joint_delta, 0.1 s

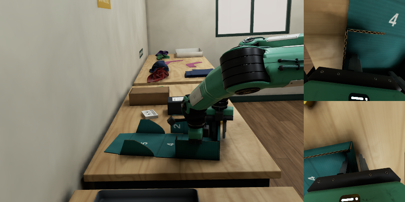R joints 84 25 -106 99 81 -73 160, 546 -64 825, 0 1 -100, -100 -9 0, 28. L joints 91 28 -117 90 96 -55 64, 606 105 815, 1 -17 -99, 9 -98 17, 0. Torso joints 630. Base. Camera 403 1151 1316, 33 -91 -26, -94 -32 -5

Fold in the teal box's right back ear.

R550509517518549469459500 L492496498492498507497504 T495 B500500500
